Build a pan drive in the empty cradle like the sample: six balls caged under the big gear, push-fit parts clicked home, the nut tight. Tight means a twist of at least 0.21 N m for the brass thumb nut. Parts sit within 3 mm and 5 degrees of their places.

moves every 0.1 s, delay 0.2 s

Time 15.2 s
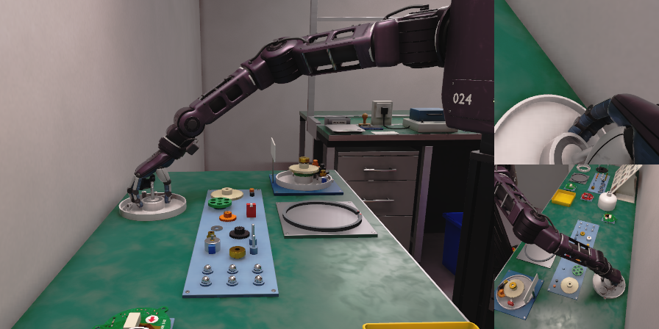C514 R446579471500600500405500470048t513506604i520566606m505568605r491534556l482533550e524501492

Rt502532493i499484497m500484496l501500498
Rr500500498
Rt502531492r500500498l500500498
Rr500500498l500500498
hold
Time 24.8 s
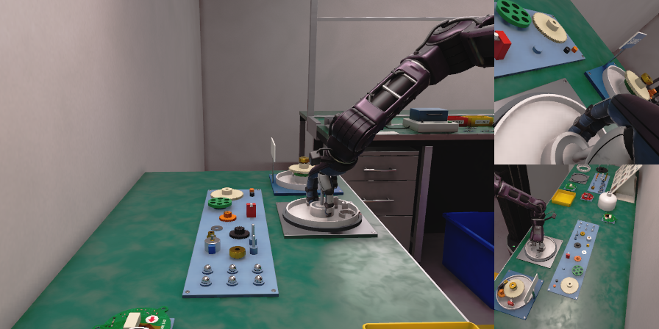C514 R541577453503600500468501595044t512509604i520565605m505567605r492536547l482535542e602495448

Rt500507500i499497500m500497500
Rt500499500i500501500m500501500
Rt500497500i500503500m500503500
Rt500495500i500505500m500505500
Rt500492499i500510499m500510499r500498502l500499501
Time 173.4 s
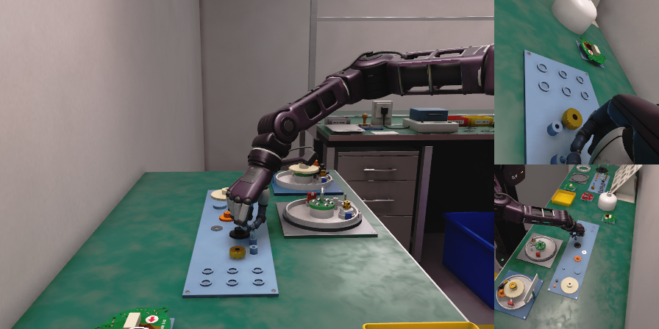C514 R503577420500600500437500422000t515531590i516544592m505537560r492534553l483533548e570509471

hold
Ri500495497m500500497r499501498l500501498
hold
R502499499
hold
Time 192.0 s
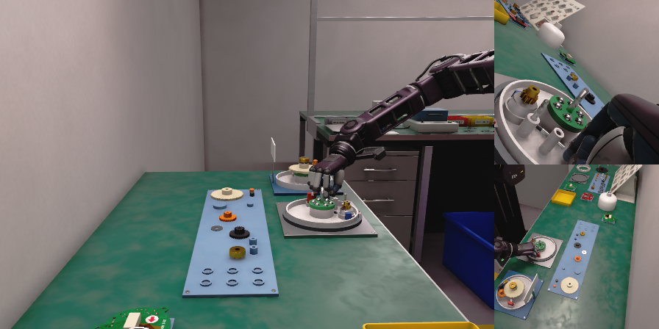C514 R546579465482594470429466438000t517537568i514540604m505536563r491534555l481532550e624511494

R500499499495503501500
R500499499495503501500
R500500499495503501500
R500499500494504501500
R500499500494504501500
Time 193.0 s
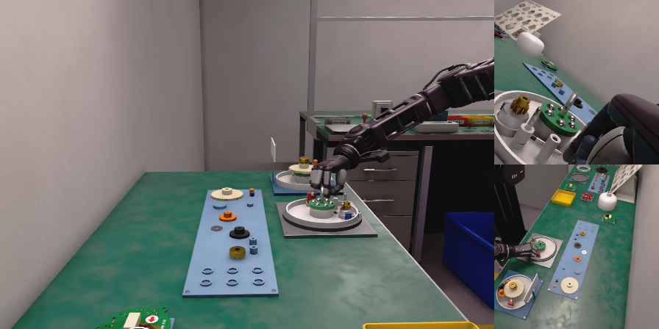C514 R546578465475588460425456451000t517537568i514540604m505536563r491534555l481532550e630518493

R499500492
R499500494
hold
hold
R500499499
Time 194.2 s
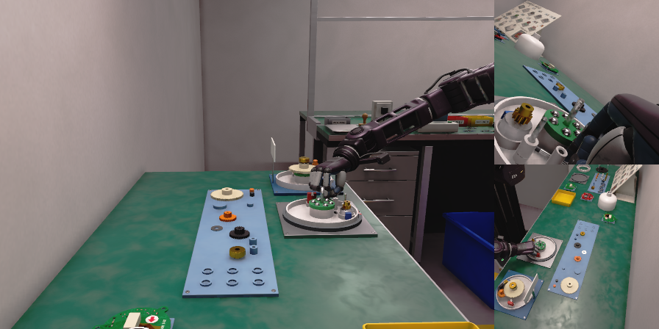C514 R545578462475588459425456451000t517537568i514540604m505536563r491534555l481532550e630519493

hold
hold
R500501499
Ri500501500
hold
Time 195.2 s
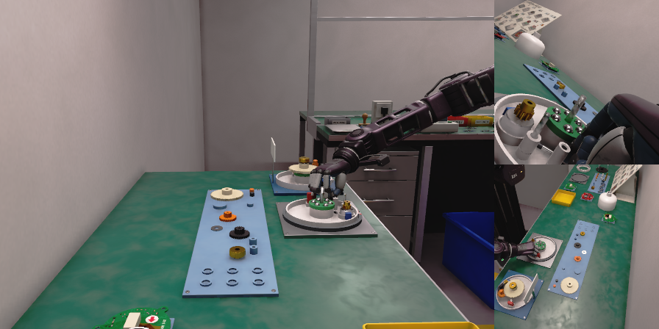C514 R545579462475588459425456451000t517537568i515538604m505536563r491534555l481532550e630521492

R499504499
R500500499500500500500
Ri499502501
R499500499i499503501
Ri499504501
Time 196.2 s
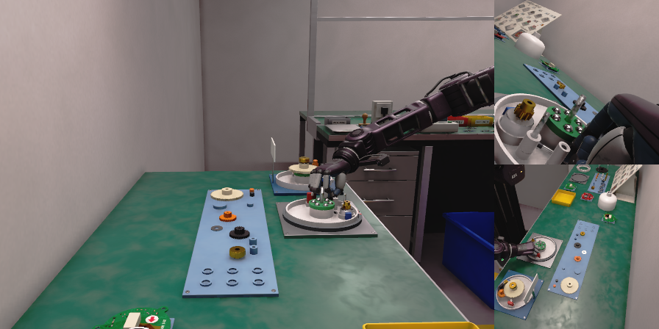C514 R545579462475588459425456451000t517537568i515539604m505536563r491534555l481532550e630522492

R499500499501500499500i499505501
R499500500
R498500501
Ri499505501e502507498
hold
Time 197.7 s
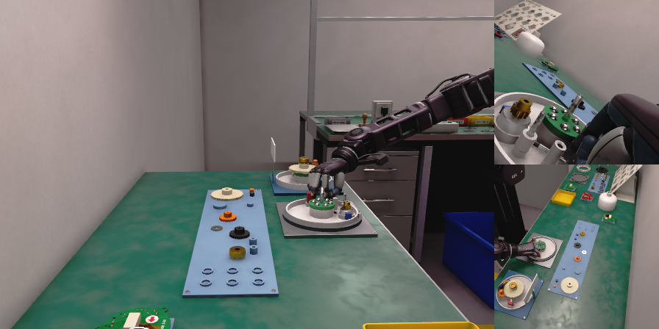C514 R544579462475588459425456451000t517537568i514541605m505536563r491534555l481532550e631523492

R502499497i500499500e503504499
R501500498e502504499
R500501498e501504499
Re501503499
hold
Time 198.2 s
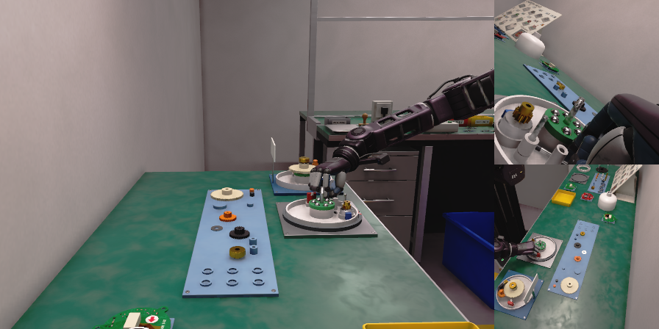C514 R545578461475588459425456451000t517537568i514540605m505536563r491534555l481532550e632524491

hold
hold
hold
hold
R500502500
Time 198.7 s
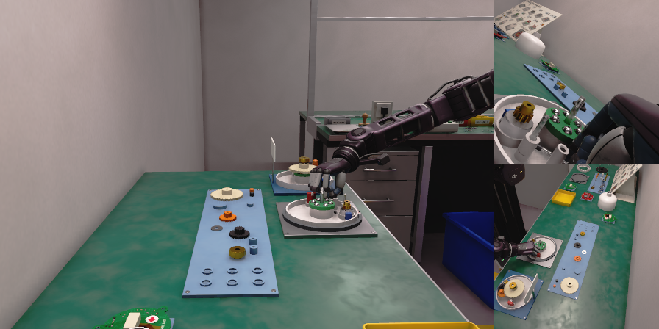C514 R545578461475588459425456451000t517537568i514540605m505536563r491534555l481532550e632524491

R500504500500499500500
hold
R500500499500500500500
Ri500499500
hold
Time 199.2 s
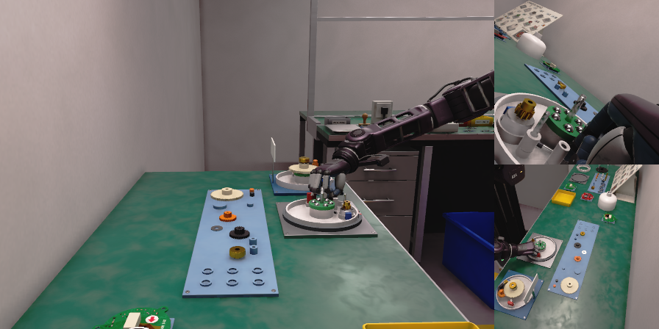C514 R545579461476588459425456450000t517537568i514541605m505536563r491534555l481532550e632526491

hold
hold
hold
hold
hold
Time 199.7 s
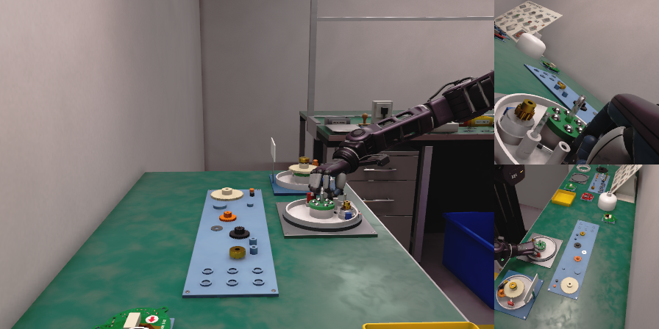C514 R545579461475588459425456451000t517537568i515539604m505536563r491534555l481532550e632525491

R501500500501500500500i500501500
R502500501
R504499502i500502501e504499500
R505498503i500501500e506501499
R504497503i500502501e505501499
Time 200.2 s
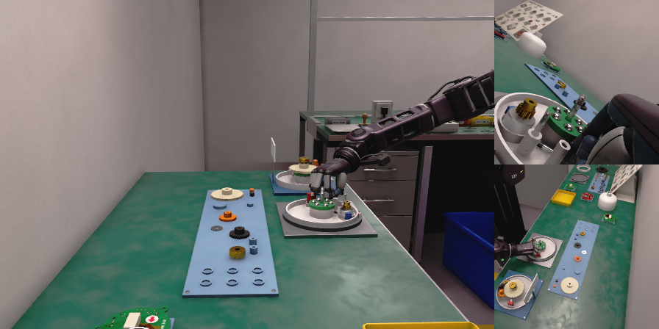C514 R545579462475588459425456450000t517537568i515538604m505536563r491534555l481532550e632525491

R502496502e503499500
Ri500501500e502500500
Ri499501500
hold
Ri500501501
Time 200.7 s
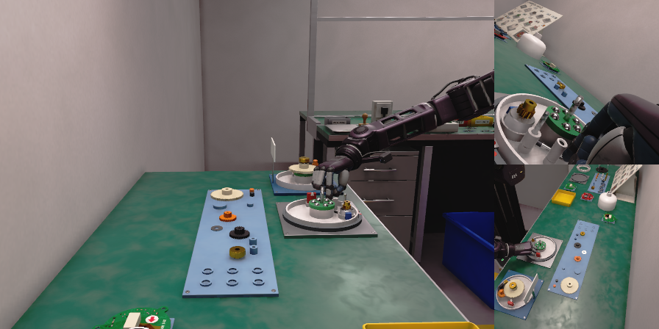C514 R547578463475588460425456450000t517537568i515539604m505536563r491534555l481532550e634524491

hold
R499500498
R496500496500501499500i500501500
R494500495
R494501495
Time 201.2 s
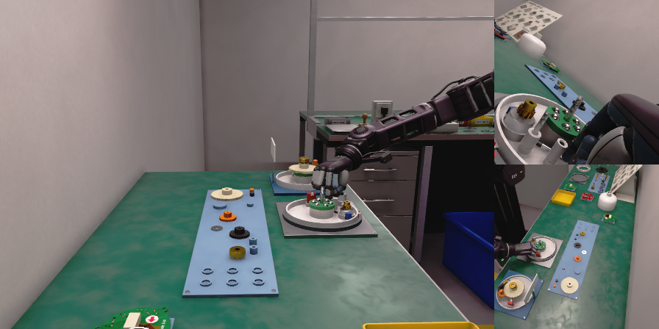C514 R547578463475588459425456450000t517537568i515539604m505536563r491534555l481532550e634525491

R496501496
hold
hold
hold
R499501499
R499503498499499501500
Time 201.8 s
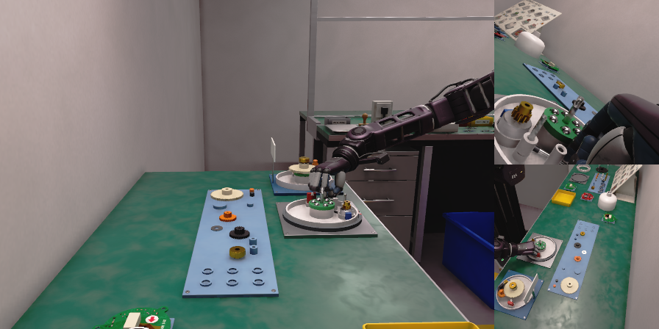C514 R545578462476588460424457451000t517537568i515540604m505536563r491534555l481532550e633526491

R499505498
R500500499500500500500i499503501
hold
Ri499503501
Ri499503501
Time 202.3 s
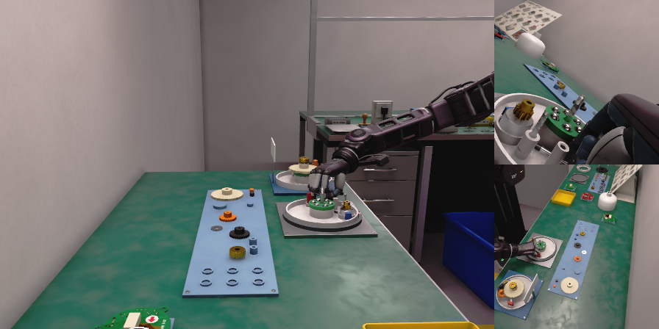C514 R545579461476588459425456451000t517537568i515540604m505536563r491534555l481532550e633528490

hold
hold
Ri499502501
hold
Ri499500500
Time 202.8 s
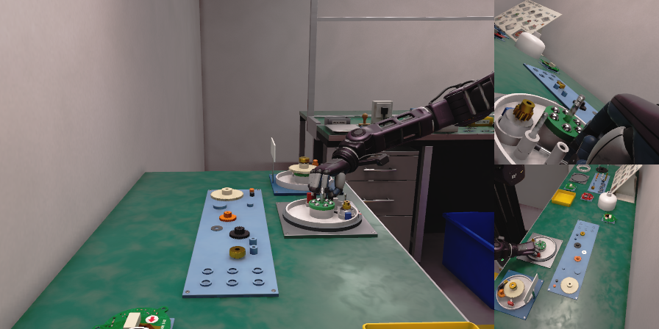C514 R545579462476588459425456451000t517537568i514541605m505536563r491534555l481532550e633527490

R501499500i500498499
R502499501
R503500502
R503500502
R504500502i500499500e504502499
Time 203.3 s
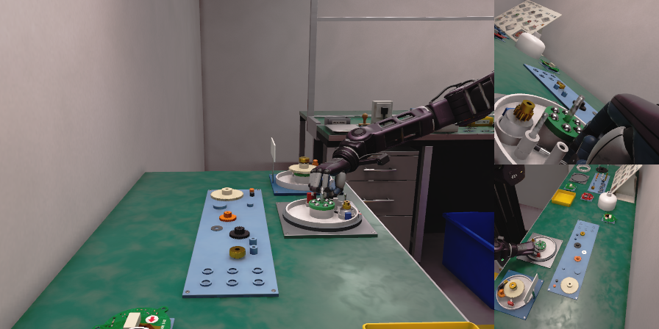C514 R545578462476588459425456451000t517537568i515539604m505536563r491534555l481532550e633527490

R504499501e505504498
R503499501i500501500
R502498501
R501497501
R500496500
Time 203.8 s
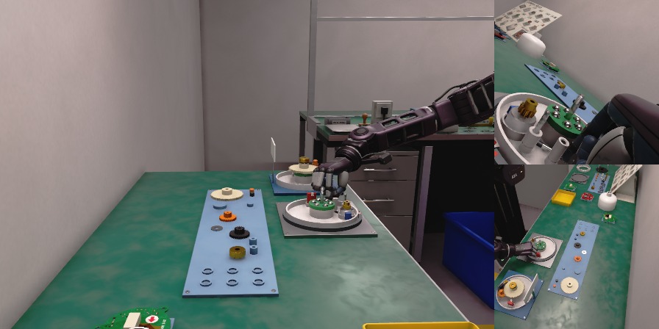C514 R547578463476588459425456451000t517537568i515538604m505536563r491534555l481532550e635527490

Ri500501501
hold
R500499499
Ri499502501
hold
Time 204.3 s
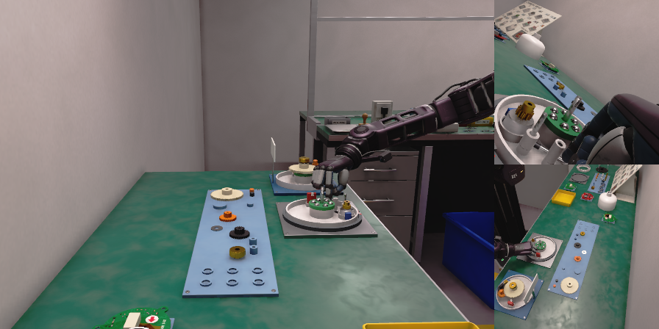C514 R547577463476588459425456451000t517537568i515539604m505536563r491534555l481532550e635526490

R499500499
R497502497
R496503494
R495502494
R496501495
R497501497
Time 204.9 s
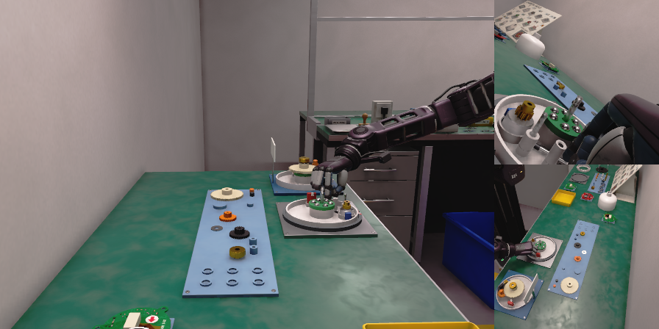C514 R546578462476588459425456451000t517537568i515540604m505536563r491534555l481532550e634528490

hold
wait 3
R500500499
R500502499
R501504499
hold
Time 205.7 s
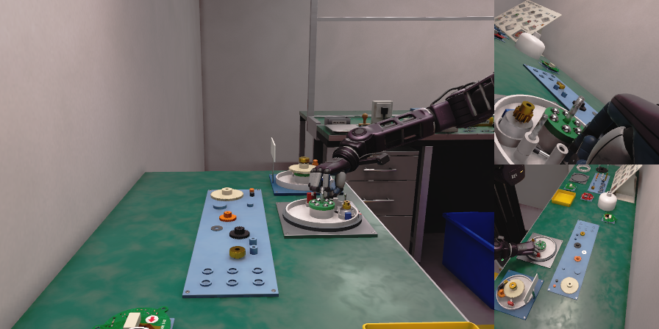C514 R545578462476588459425456451000t517537568i515540604m505536563r491534555l481532550e633529490

R500502500
R500500499
R500499499
hold
hold
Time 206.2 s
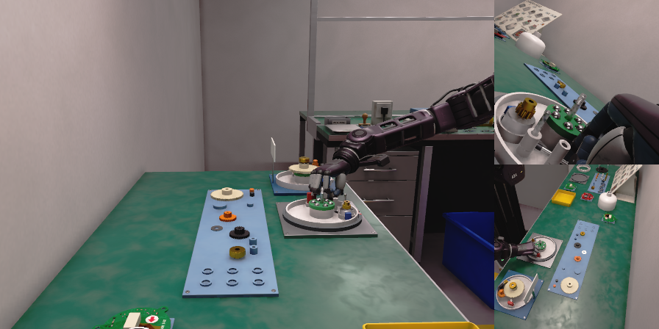C514 R545579462475588459425456451000t517537568i514540605m505536563r491534555l481532550e634529489

hold
hold
hold
R501500500
R502500501
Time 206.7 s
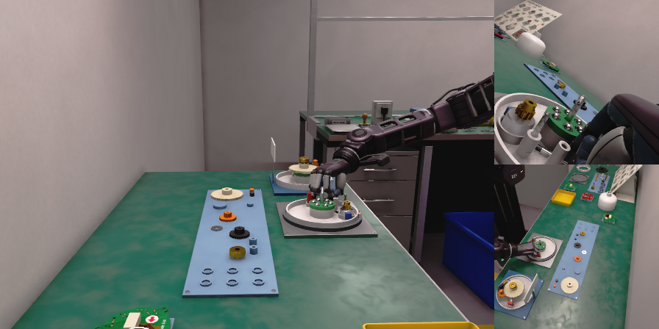C514 R545579462476588459425456451000t517537568i514540605m505536563r491534555l481532550e634529490

R503500502
R503500502
R503500502
R503500502
R503499502
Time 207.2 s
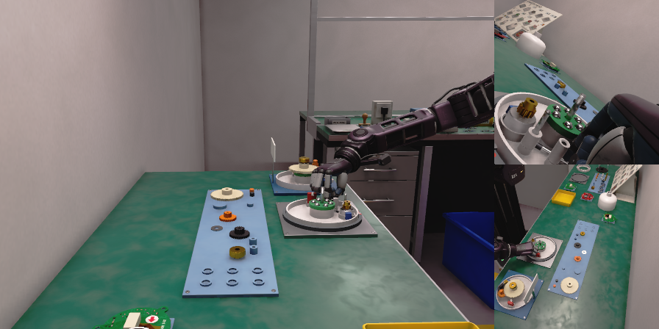C514 R546579462476588459425456451000t517537568i514540605m505536563r491534555l481532550e634528490

R502498501
R500496500
R499495499
hold
hold
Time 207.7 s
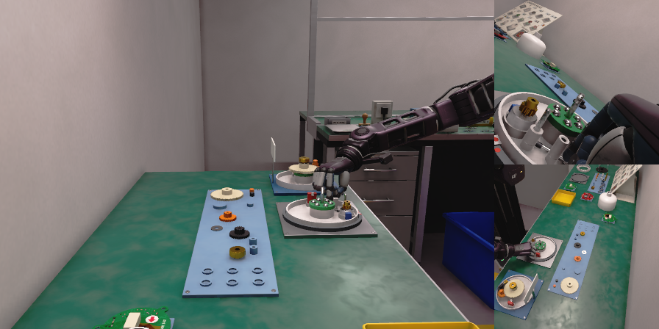C514 R547578464476588459425456451000t517537568i514540604m505536563r491534555l481532550e635527490

R500500500
hold
hold
hold
R498500496505497499500
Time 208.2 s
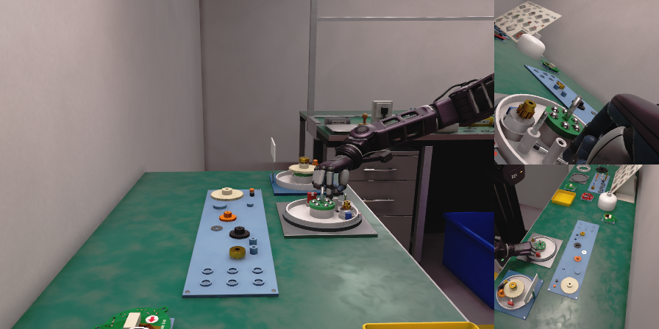C514 R547577464476588459425456451000t517537568i514540604m505536563r491534555l481532550e635527490

R496500494510494498500
R495500494512493497500
R495500494511494496500
R497500497507496497500
hold
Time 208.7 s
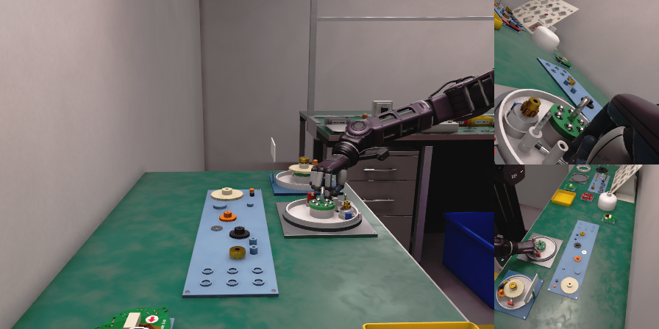C514 R546578462482594470428467439000t517537568i514540604m505536563r491534555l481532550e631524491

hold
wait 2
R500501498
R500503498500501500500
R500505499
R500504499
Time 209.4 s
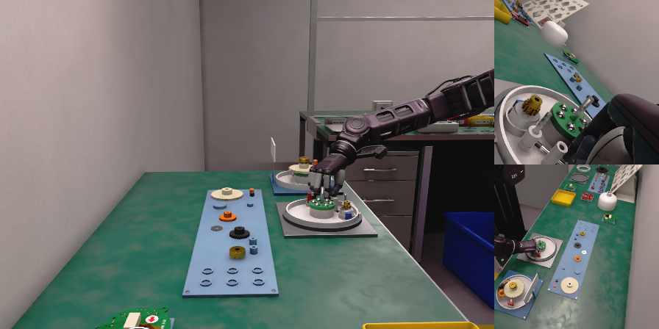C514 R546578462484595472428469438000t517537568i514540604m505536563r491534555l481532550e630524491

R500499499
hold
hold
hold
hold
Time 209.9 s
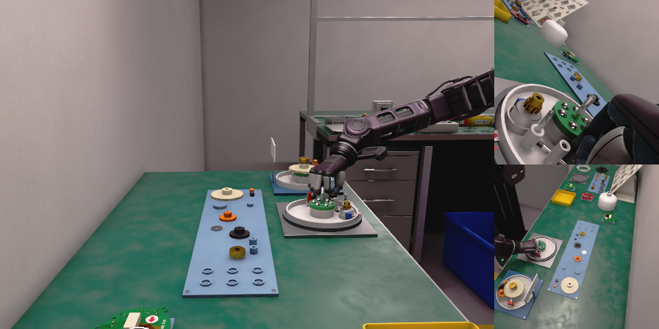C514 R546579462484595472428469438000t517537568i514540605m505536563r491534555l481532550e631525491

hold
R501500500
R502500501
R503500502
R503500502
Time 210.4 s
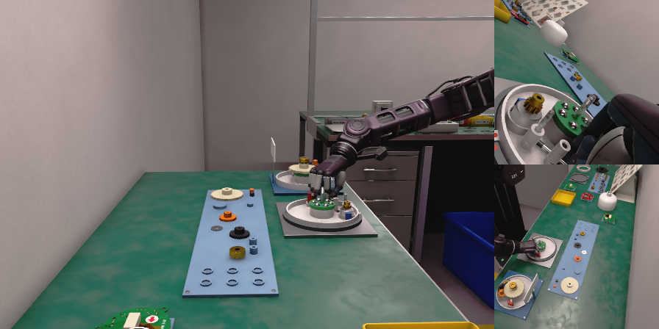C514 R546579462484595472428469438000t517537568i514540605m505536563r491534555l481532550e631525491

R504500502
R504500502
R503499502
R501497502
R500496501i500499500
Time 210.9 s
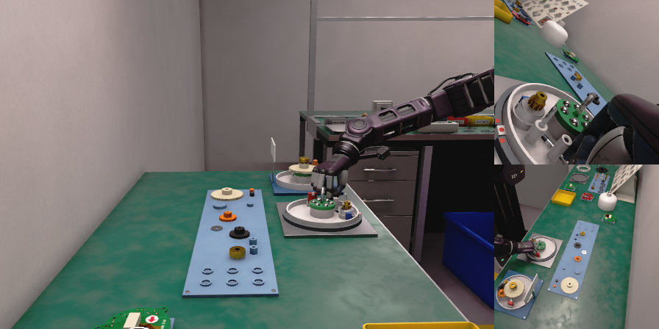C514 R548579464483595472428469438000t517537568i514541605m505536563r491534555l481532550e632522492

R499495500
R499496499
hold
hold
hold
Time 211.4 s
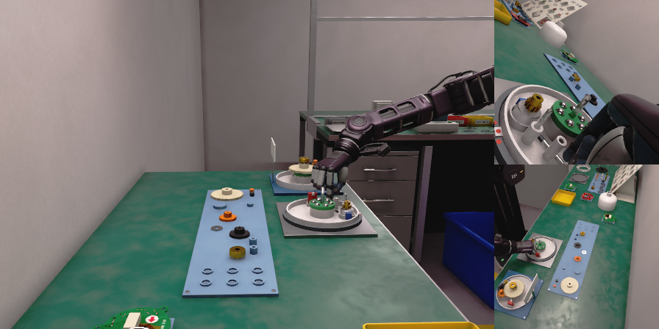C514 R548577464484595472428469438000t517537568i514540605m505536563r491534555l481532550e632521492

R500491499
R500484499
R500486499
hold
hold
hold
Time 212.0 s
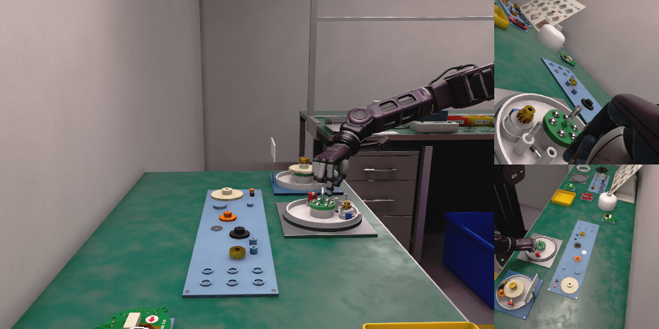C514 R548573464484595472428469438000t517537568i514540605m505536563r491534555l481532550e632517493

hold
Ri500501500
Rt500500507i499508502
R500499499t499493525i498523504
Rt496473536i498538502l501500500
Rt496457528i500539497
Rt497460512i500527495
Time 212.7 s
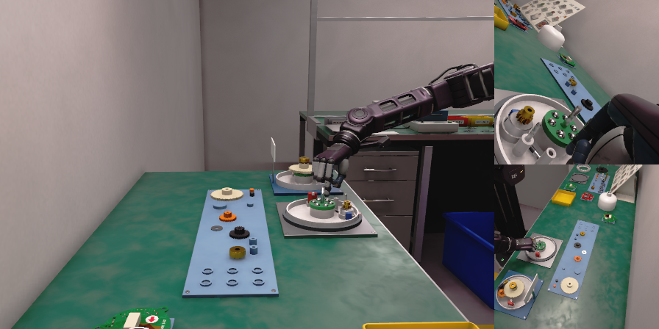C514 R548572464484595472428469438000t517535583i513555608m505536563r491534555l481532550e632517493

Rt498475500
Rt499489498
Rt500496499
Rt500508501i500496500
R500496499t500511501i500488500
R500493499t500514501i500490500
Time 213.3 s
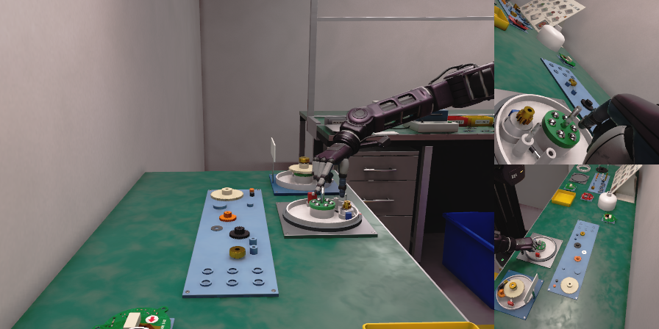C514 R548572464484595472428469438058t513490603i513585605m505536563r491534555l482532550e632517493

R500493498501503497500t500512500
R499496498502507494500t500512500i500493499
R499497497502509492500t500512500i500489500
R499497497502509492500t500511500i500489500
R499498497502509492500t500509500i500488500
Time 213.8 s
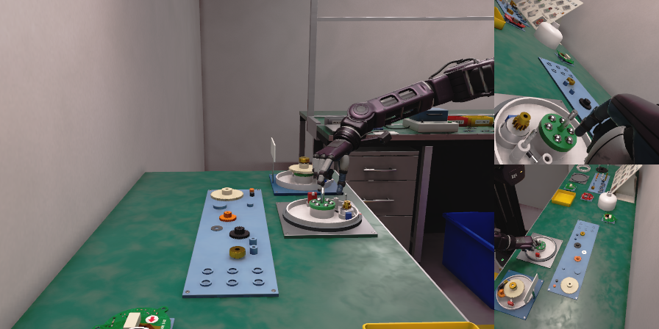C514 R548570464486596474424473441034t513508605i513572605m505536563r491534555l482532550e632513493

R499498498502509492500t500509500i500487500
R499498498502509491500t500510500i501488500
R499498497502509492500t500510500i500493500
R499499498501506495500t500504500i500496500
Ri500498499
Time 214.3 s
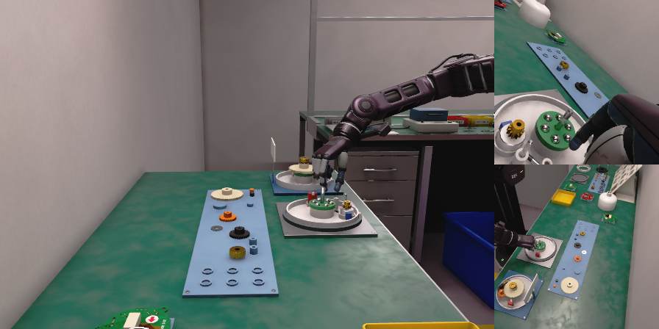C514 R548569463496598478413486453009t513522605i513553606m505536563r491534555l482532550e631511494

Rt500502500i500499500
hold
hold
R500499498
hold
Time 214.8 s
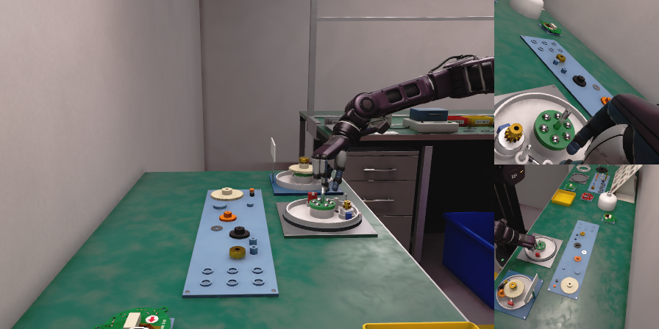C514 R548569463499598479410491458001t513529605i513549606m505536563r491534555l482532550e631511494

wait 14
R500501499
R500504499500500499500
R500506499
R500506499
R500506499
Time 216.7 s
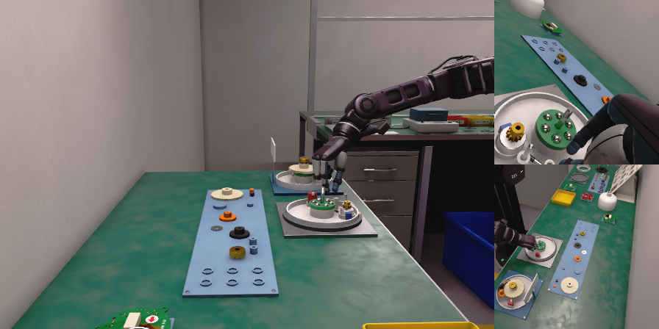C514 R548570463500598479410491458001t513529605i513549606m505536563r491534555l482532550e631513494

R500506499500501499500
R500505499
R500505499500500500500
R500505500
R500505499
